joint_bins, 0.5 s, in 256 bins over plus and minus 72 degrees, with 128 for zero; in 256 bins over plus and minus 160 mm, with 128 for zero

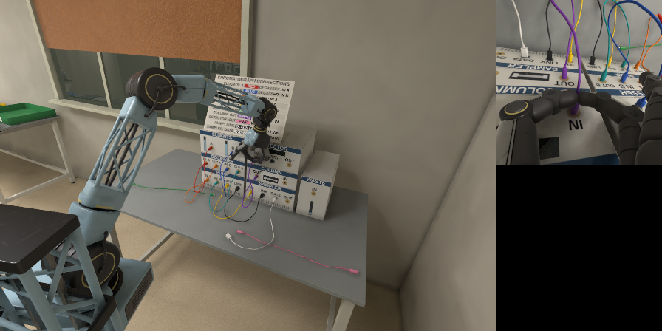R joints 17 32 -26 80 31 69 -132, 735 -360 259, 22 16 -96, 11 97 19, 0, tips 0 -14 159, 30 98 175, 0 7 160, -30 99 175. Torso joints 396. Base. Camera -341 -492 774, 88 13 -45, 16 -99 4

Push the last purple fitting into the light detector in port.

128 127 128 129 127 128 128 36 128 113 133 128 143 117 128 148 136 128 142 117 128 128 128 128
